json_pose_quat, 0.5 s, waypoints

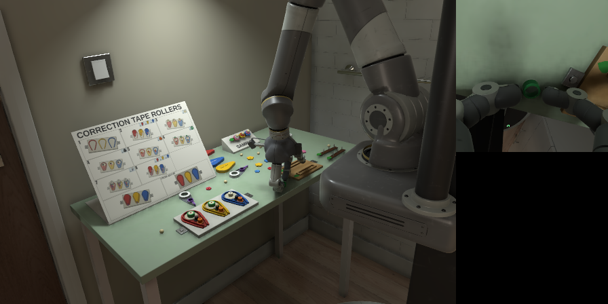R 398 -63 10, 4 -15 -99, 26 -95 15, 22, tips 0 -24 158, 30 125 157, 0 21 160, -30 124 157. Base. Camera -177 801 569, 63 -67 -39, -75 -66 -7
{"arm": {"position": [0.398, -0.063, 0.010], "rotation": [0.076, 0.988, 0.131, 0.010], "gripper": 0.022, "thumb": [0.000, -0.024, 0.158], "index": [0.030, 0.125, 0.157], "middle": [0.000, 0.021, 0.160], "ring": [-0.030, 0.124, 0.157]}, "base": [0.000, 0.000, 0.000]}

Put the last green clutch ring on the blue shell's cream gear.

{"arm": {"position": [0.398, -0.064, 0.009], "rotation": [0.077, 0.988, 0.131, 0.010], "gripper": 0.012, "thumb": [0.000, -0.019, 0.158], "middle": [0.000, 0.017, 0.160], "ring": [-0.030, 0.125, 0.158]}}
